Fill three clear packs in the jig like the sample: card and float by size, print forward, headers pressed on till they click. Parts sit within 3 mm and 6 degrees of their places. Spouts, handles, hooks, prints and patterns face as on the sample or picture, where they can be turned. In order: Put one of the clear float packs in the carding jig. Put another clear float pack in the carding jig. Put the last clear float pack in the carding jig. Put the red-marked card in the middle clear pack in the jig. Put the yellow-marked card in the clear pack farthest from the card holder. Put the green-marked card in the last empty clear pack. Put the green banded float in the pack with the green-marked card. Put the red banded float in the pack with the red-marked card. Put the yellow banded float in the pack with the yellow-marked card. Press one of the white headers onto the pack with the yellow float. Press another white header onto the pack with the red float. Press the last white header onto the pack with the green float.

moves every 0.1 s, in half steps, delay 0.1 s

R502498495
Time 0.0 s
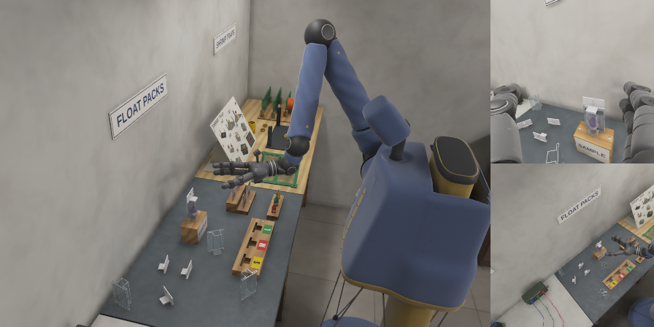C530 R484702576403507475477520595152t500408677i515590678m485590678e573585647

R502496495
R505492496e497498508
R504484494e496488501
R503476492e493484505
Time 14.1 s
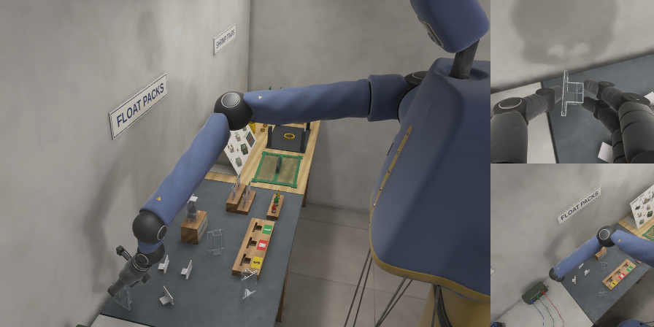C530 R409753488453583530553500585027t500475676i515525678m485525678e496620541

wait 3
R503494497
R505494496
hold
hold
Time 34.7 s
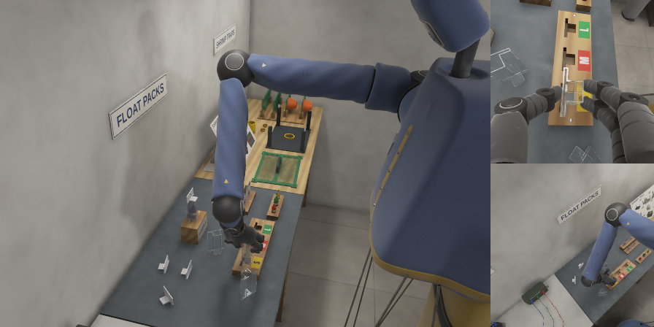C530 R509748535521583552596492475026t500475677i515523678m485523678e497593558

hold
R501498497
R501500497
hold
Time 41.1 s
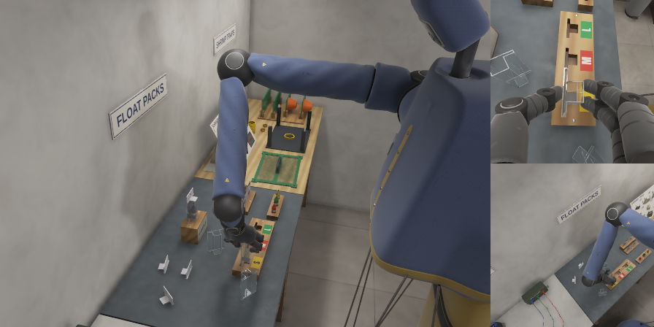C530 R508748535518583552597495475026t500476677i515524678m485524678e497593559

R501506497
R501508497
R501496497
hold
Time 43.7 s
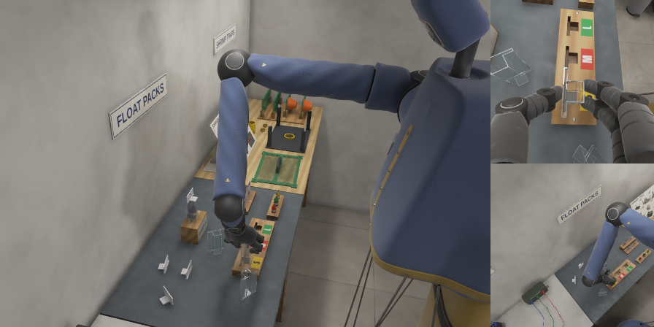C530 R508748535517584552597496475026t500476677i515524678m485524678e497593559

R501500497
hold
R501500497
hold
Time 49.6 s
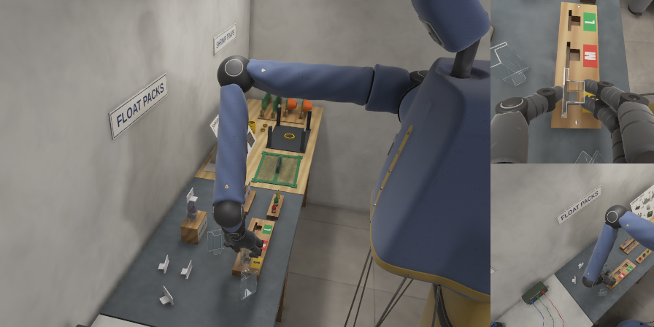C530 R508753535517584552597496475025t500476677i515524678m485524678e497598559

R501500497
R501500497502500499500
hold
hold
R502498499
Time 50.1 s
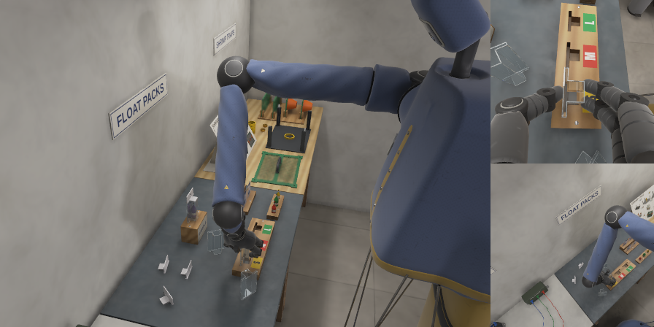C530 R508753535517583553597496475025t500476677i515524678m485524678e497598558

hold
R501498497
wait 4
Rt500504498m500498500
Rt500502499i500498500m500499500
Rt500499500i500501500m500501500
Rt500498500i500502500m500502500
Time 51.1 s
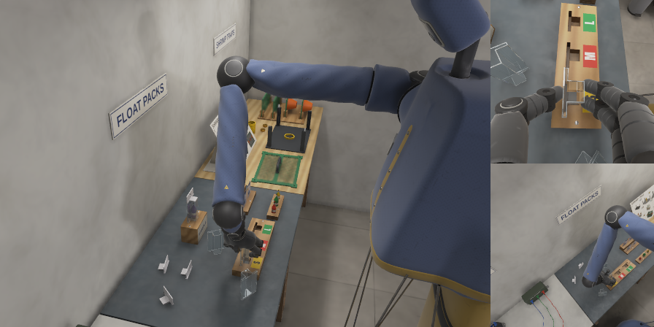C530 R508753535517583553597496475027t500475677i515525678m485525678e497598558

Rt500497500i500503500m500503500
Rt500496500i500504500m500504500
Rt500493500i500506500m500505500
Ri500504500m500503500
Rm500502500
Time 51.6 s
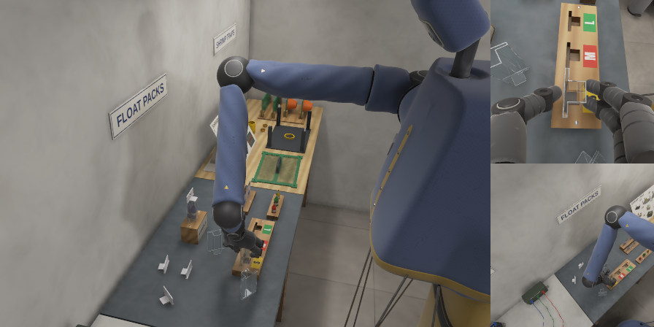C530 R508753535517583553597496475035t500471677i515529678m485529678e497598558

Rt500499500
hold
hold
R501486497t500498500i500503500m500503500
R503470497
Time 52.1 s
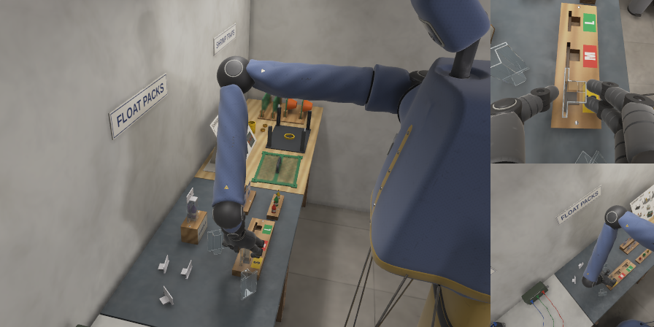C530 R508753535517583553597496475041t500467677i515531678m485531678e497598558

R502448488502506499500t500498500i500502500
R500434474504512499500e500452489
R499442444508528499500e493452438
R499462416512542497500e488482416
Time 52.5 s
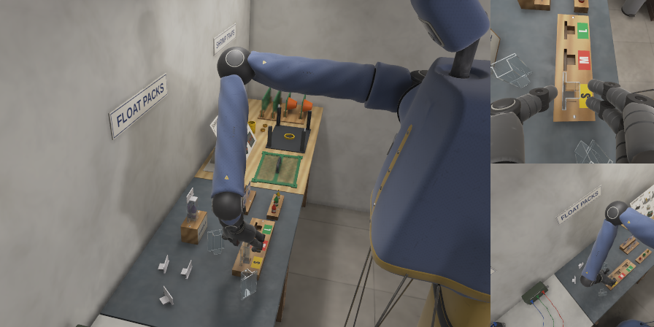C530 R508742532520583553595497469046t500465677i515533678m485534678e497591558

R499482399514550497500e488508410
R499494399513552495500e490518416
R499502410510548494500e493532434
R501508426509540494500
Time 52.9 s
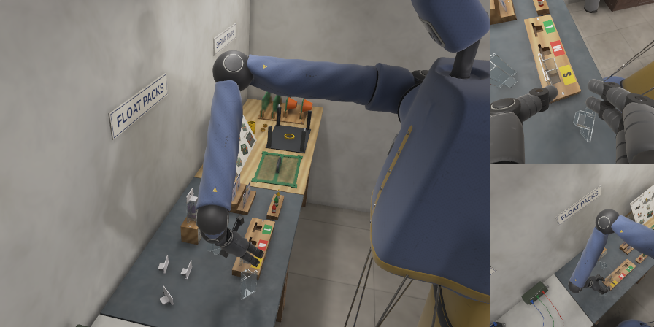C530 R508739512541577549578499437046t500465677i515533678m485534678e495589540

R501514454505526496500
R503518480504512499500
R502514495
hold
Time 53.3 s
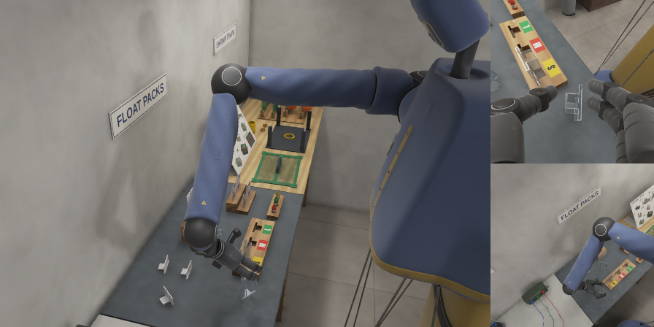C530 R508743503550574545567500425046t500465677i515533678m485534678e495598533

R501498497
hold
R501500497
R500506494500502500500
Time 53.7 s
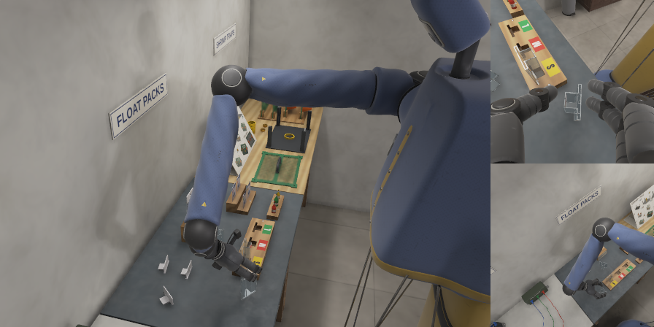C530 R508743503550574545567500425046t500465677i515533678m485534678e495598533

R500516489
R501534491500502500500
R502548495
R502544499
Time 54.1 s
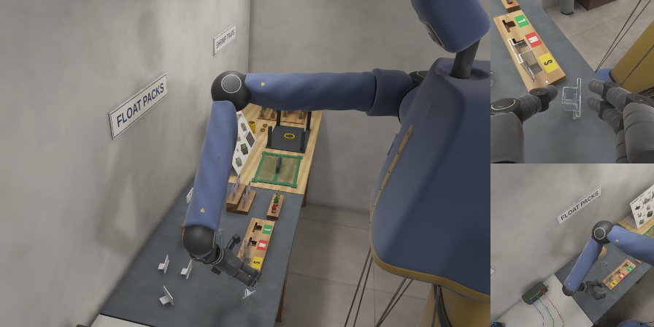C530 R508748502551574544566500424046t500465677i515533678m485534678e494602532

R502530499
R502514499
hold
hold
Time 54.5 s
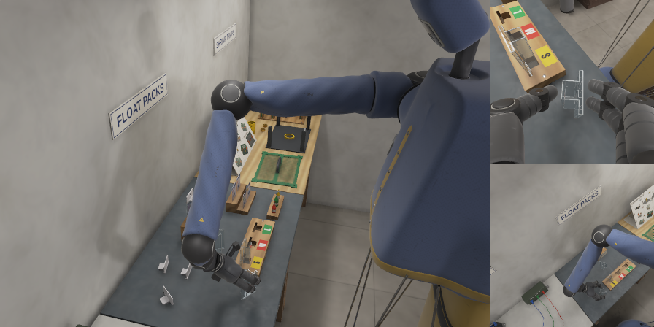C530 R508754502551574544566500424046t500465677i515533678m485534678e495608530

Rt500504500i500495500m500495500
Rt500505500
Rt500505500i500494500m500495500
Rt500505500i500494500m500495500
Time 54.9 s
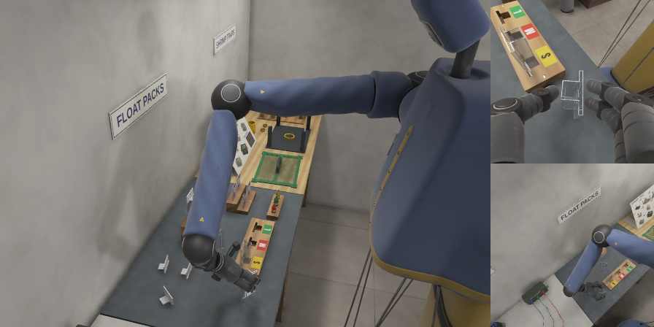C530 R508754502550574544566500425038t500469677i515529678m485530678e495608531

Rt500505500i500494500m500495500
Rt500505500i500494500m500495500
Rt500505500i500494500m500495500
Rt500500499i500500499m500494500
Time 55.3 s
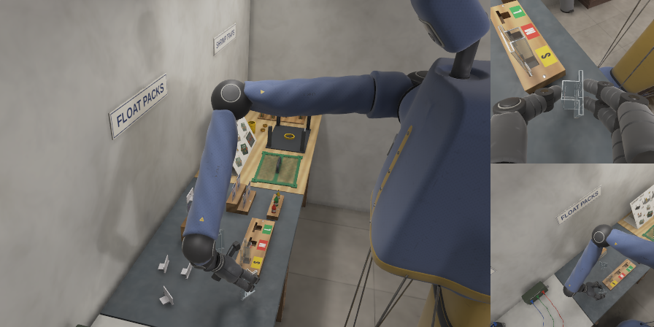C530 R508754502550574544566500425028t500474677i515524679m485525678e495608531

Rt500503499i500497499m500498499
Rt500505498i500496498m500497498
Rm500499499
Rm500498499
hold
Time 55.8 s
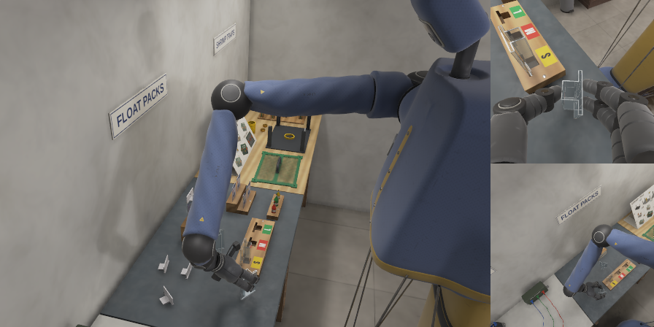C530 R508754502550574544566500425027t500474676i515523678m485524678e495608531

hold
R502484499
R502470499500502500500
R509446507500510500500e500460532
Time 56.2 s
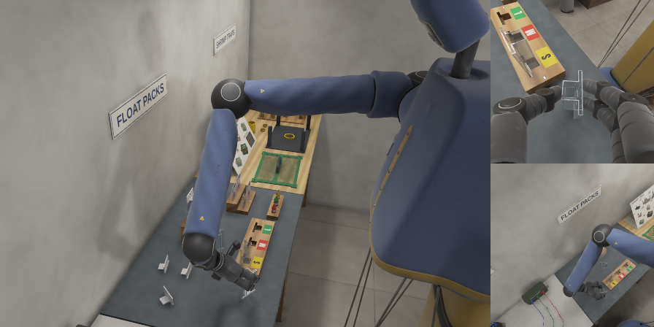C530 R508751502551574544565500424026t500475676i515523678m485524678e495606532

R519432514500520500500
R533442528500536500500e507466603
R543464539499548498500e513484630
R548484545499554498500e523504648
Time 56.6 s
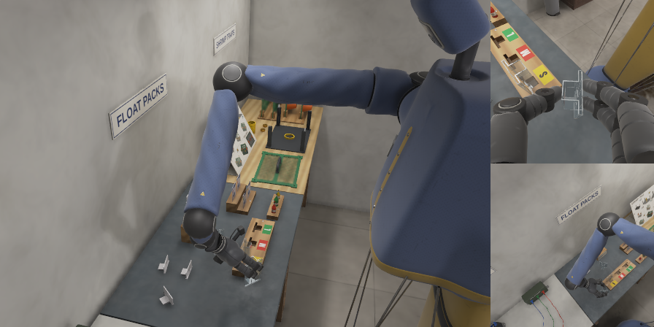C530 R513741506557575534550501414026t500475676i515523678m485524678e495598544

R549496541499554498500
R548498539499554498500
R547502537499552498500
R543500539500550500500
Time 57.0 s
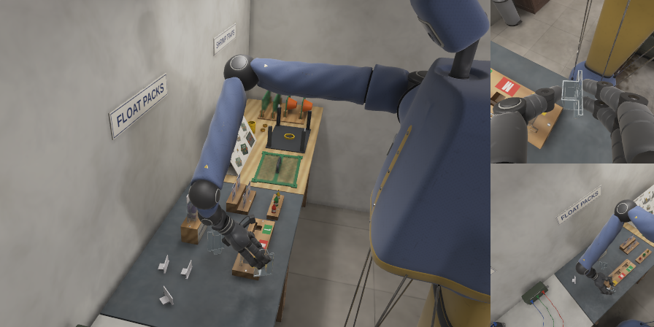C530 R524740516566575507510500400026t500475676i515523678m485524678e504603584

R541500538500550500500
R537498539500552500500e582526642
R532498541499550498500
R526498543499552498500
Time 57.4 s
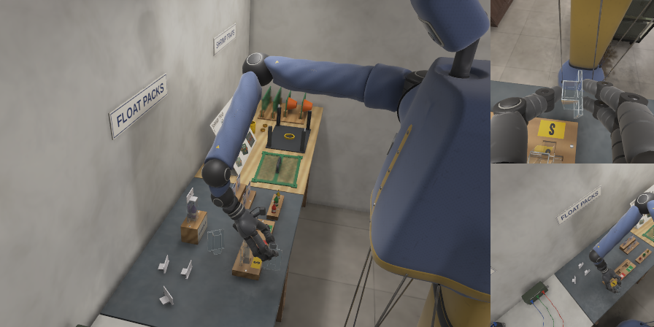C530 R531741523565575486478501402026t500475676i515523678m485524678e516608607

R520498544500554500500
R513494544500554500500
R506494547498554501500e624518610
R500494548498556501500e629514601
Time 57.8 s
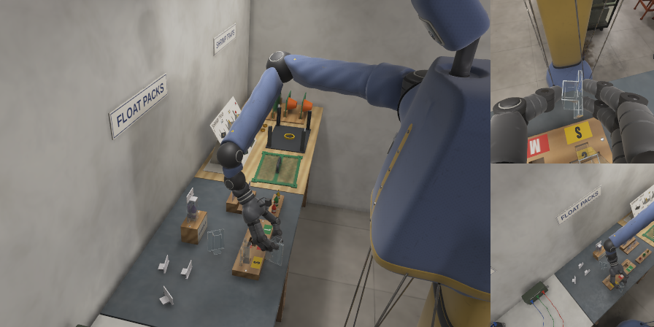C530 R534740533553575460439500421026t500475676i515523678m485524678e545613640

R492494551500558500500e629514591
R483492550500558500500e631512579
R475492551500558500500
R469490551498556501500
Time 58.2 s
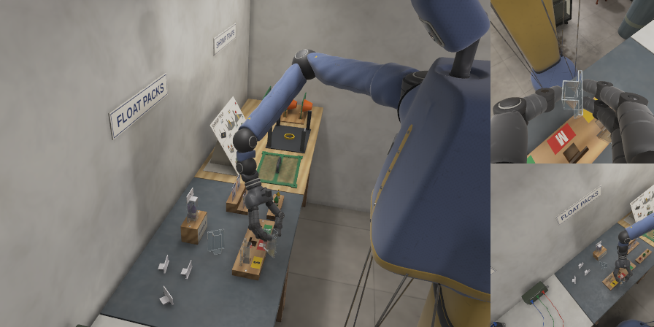C530 R529739543532575442412501453026t500475676i515523678m485524678e571616657

R467490552500556500500
R466488550500556500500
R465490548500556500500e608504534
R465494548499556503500e602502528
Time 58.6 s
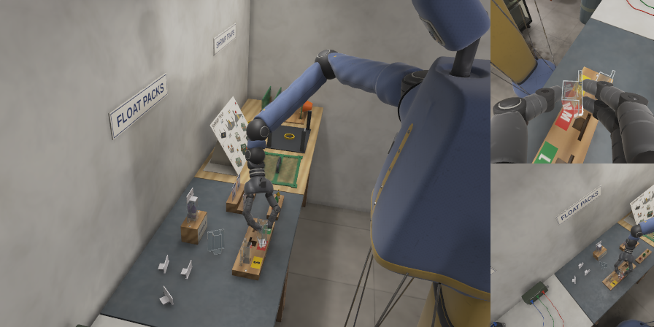C530 R521738554507575434400502492026t500475676i515523678m485524678e594618666

R468508543499552503500e581508519
R474528536501544502500
R484536519500528500500
R495532504
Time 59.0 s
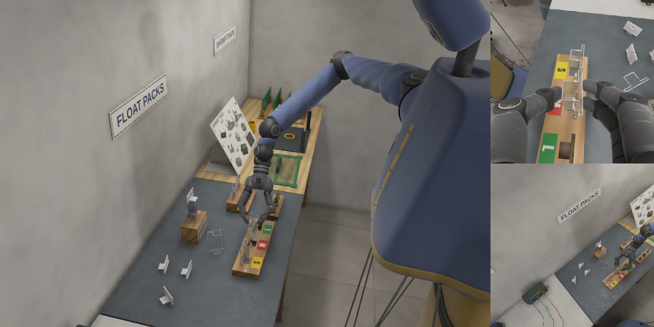C530 R515742562486575435403501522026t500475676i515523678m485524678e606620669

R501522497
hold
hold
hold
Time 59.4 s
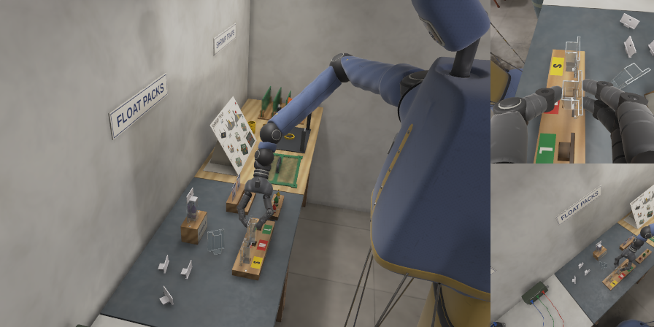C530 R514745562485574435403501523026t500475676i515523678m485524678e606622668

hold
hold
R500500496
R502500495501502502500
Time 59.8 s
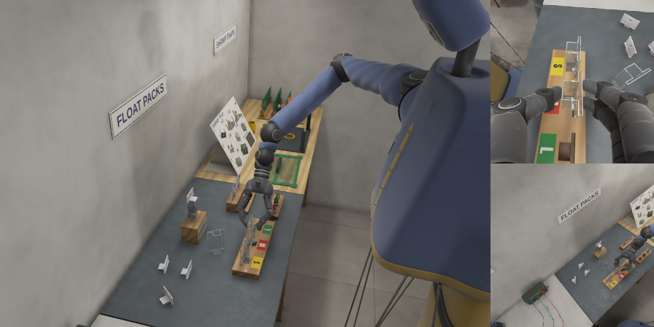C530 R515745562485574435403501523026t500475676i515523678m485524678e606622668

R504502494
R504502494500502500500
R502502495500502500500
R502502495
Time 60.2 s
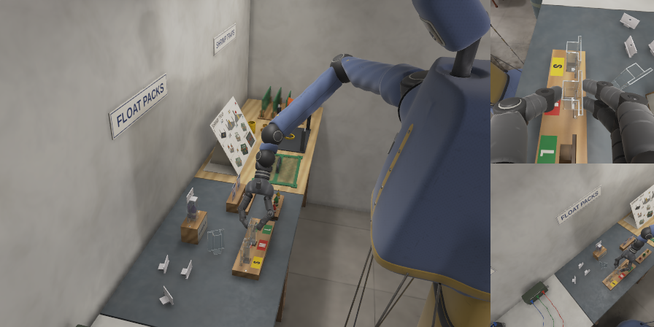C530 R515746562484574435403501524026t500475676i515523678m485524678e606622668

R502504495499502503500
R500504496
R501506497
R501508497
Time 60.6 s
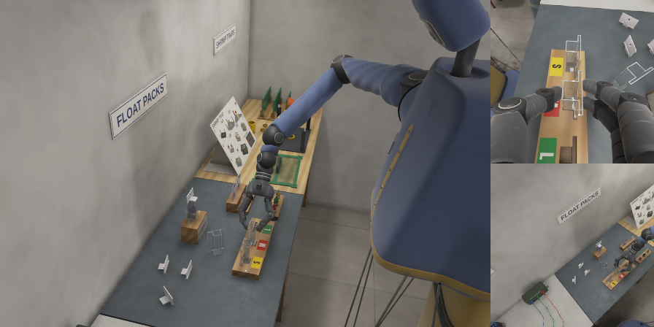C530 R515747561483574435403500526026t500475676i515523678m485524678e607623668

R503510497
R503510497
R501508497
R501508497
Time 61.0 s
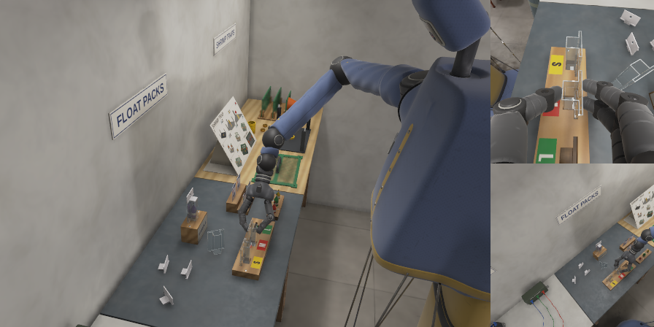C530 R515750561483574435403500525026t500475676i515523678m485524678e606625668

R501506497
R501504497i500498499
R501502497t500502500i500499500m500499500
Rt500499500i500501500m500501500
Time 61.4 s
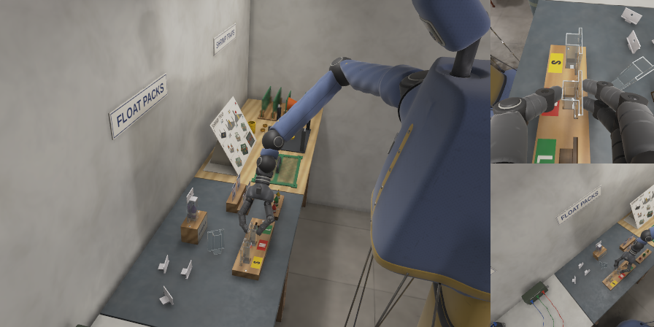C530 R515752561483574435403500525026t500475676i515523678m485524678e606626668

Rt500498500i500502500m500502500
Rt500497500i500503500m500503500
Rt500496500i500504500m500504500
Rt500495500i500506500m500505500
hold
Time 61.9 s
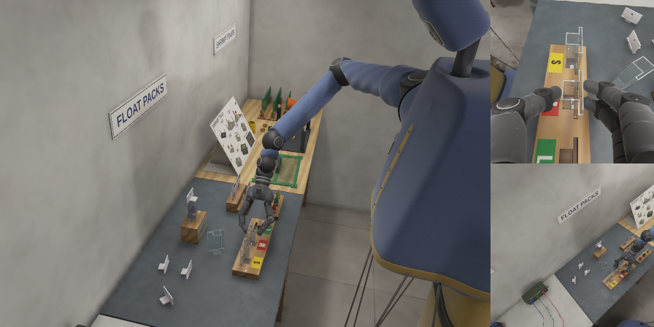C530 R515752561483574435403500526032t500472677i515526678m485526678e606626668

Rm500503500
hold
hold
hold
R501484497t500497500i500503500m500503500
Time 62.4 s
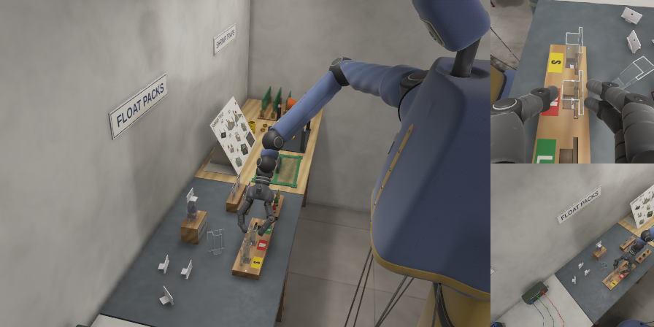C530 R515752561483574435403500526040t500468677i515531678m485531678e606626668

R499468498500502500500
R490446496500512500500i500502500e517480506
R475434493498522501500e527478509
R456450492494538502500e526494505
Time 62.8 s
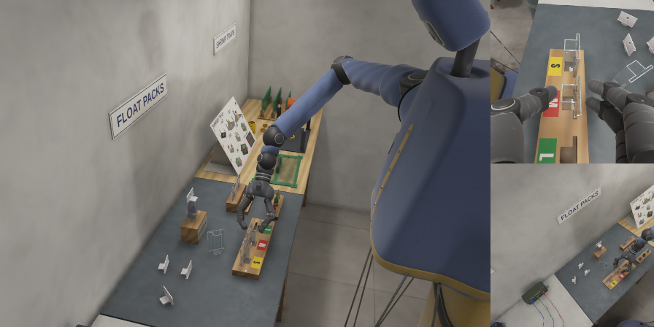C530 R514746561480574435404500529046t500465677i515533678m485533678e608623669

R442478489493550503500
R435498487493556505500
R433508488494560507500
R434510485494560507500
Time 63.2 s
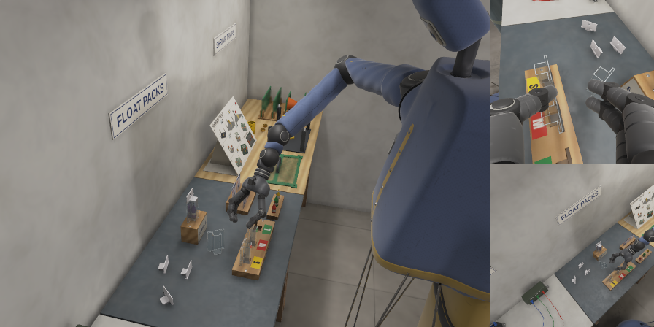C530 R502740559459571442419500558046t500465677i515533678m485534678e611625669

R436510485495558509500e475546486
R441510487497554508500e467546483
R447510487497550508500e464550480
R461506488499538507500
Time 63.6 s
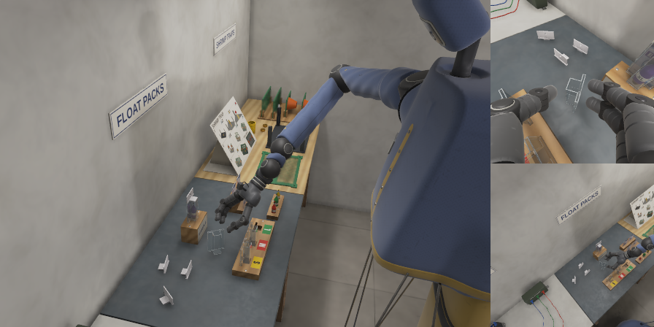C530 R488742557437567461448501586046t500465677i515533678m485534678e605634666

R475504493500524504500
R490500496
R499498498501504502500
R501498497
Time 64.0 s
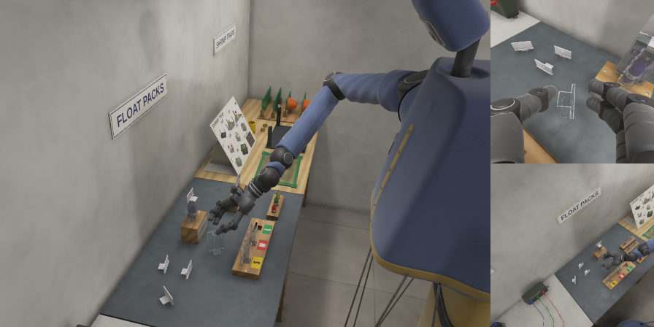C530 R481743556429565473466500594046t500465677i515533678m485534678e601640663

hold
hold
hold
R504502490
R508512482501502502500
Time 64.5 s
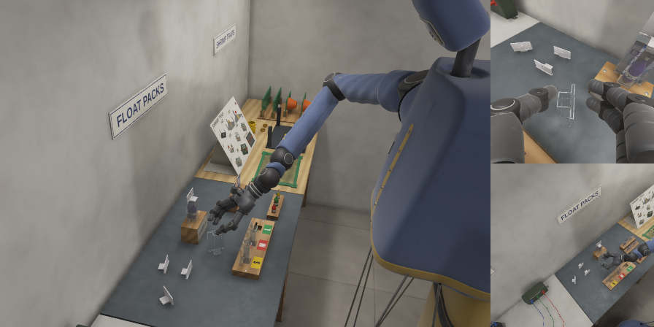C530 R481744556428565474466500594046t500465677i515533678m485534678e601641663

R507534484
R503552492e491528488
R501548497
R503532497
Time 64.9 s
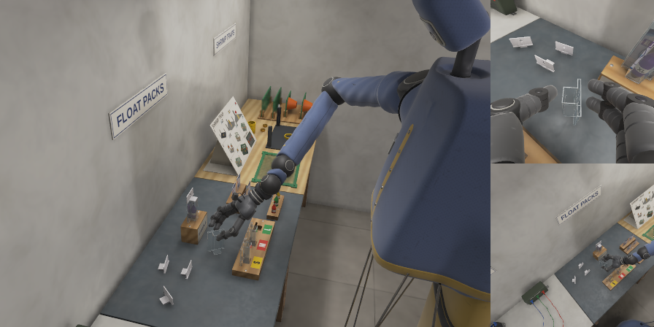C530 R482752554428564474467500594046t500465677i515533678m485534678e598647660

R503514497
R501502497
hold
Rt500504500i500496500m500496500
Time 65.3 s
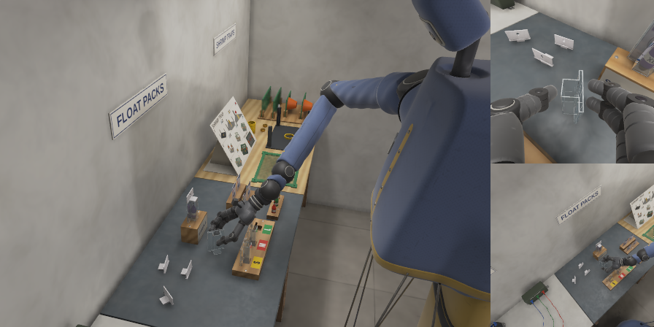C530 R482755554428564475467500594046t500465677i515533678m485534678e598648660

Rt500505500i500495500m500495500
Rt500505500i500495500m500495500
Rt500505500i500495500m500495500
Rt500505500i500495500m500495500
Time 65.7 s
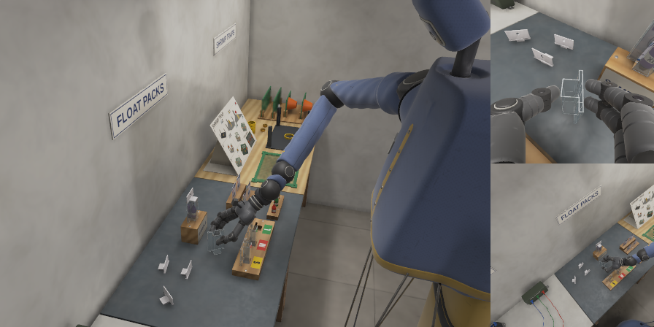C530 R482755554428564475467500594037t500470677i515529678m485529678e598648660

Rt500505500i500495500m500495500
Rt500505500i500495500m500495500
Rt500499500i500499500m500495500
Rt500502499i500498499m500499499
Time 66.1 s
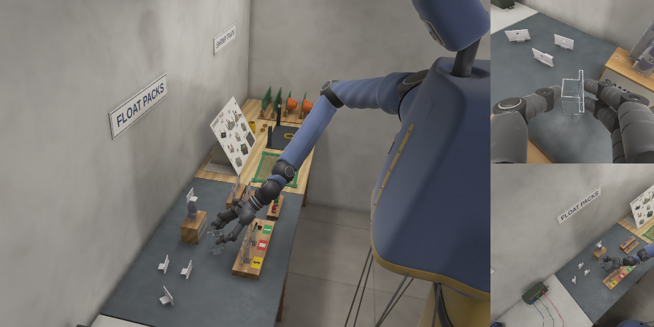C530 R482755554428564475467500594028t500474677i515525678m485525678e598648660

Rt500505498i500497499m500498499
hold
Ri500497499
Rm500497499
